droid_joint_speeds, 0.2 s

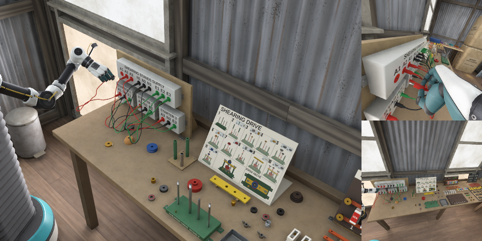R joints 36 27 75 -35 -100 100, 490 -587 226, 27 -41 -87, -47 -85 25, 1, tips 17 35 106, 18 57 108, 7 45 63, -10 43 56, -22 42 51. Torso joints 397. Base. Camera -1132 -1449 1271, 77 22 -59, 28 -96 0

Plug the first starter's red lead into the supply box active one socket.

[0.39, -0.07, -0.68, -0.14, 0.33, 0.07, 1.00, 0.000, 0.011, -0.002, 0.003, -0.005, -0.003, 0.000, 0.000, 0.000, 0.000, 0.000, 0.000, 0.000, 0.000, 0.000, 0.000, 0.000, 0.000, 0.00]
